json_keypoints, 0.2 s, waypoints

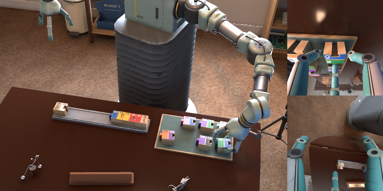R 411 -320 268, 0 0 -100, 0 100 0, 142, tips 0 -82 147, 71 41 147, -71 41 147. L 456 568 42, 15 -38 -91, 63 75 -21, 47, tips 0 34 146, 28 -18 146, -24 -14 145. Base. Camera 1451 795 1238, -62 -38 -69, -52 85 0
{"right": {"points": [411.6, -320.0, 387.8, 411.3, -401.0, 267.7, 411.3, -238.9, 267.8], "thumb": [0.0, -81.8, 146.7], "index": [70.7, 40.8, 146.7], "middle": [-70.7, 40.8, 146.7]}, "left": {"points": [437.8, 613.4, 151.7, 477.3, 593.1, 35.3, 435.3, 542.8, 49.1], "thumb": [0.0, 33.5, 145.8], "index": [27.6, -18.0, 146.0], "middle": [-24.2, -13.9, 144.9]}, "base": [0.0, 0.0, 0.000]}

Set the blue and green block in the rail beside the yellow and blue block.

{"right": {"points": [411.5, -319.6, 387.8, 411.3, -400.7, 267.8, 411.3, -238.6, 267.9]}, "left": {"points": [438.4, 613.2, 171.0, 473.0, 587.6, 56.0, 440.3, 548.3, 66.8], "thumb": [0.0, 20.1, 141.9], "index": [12.1, -5.9, 140.0], "middle": [-12.9, -7.0, 140.6]}}
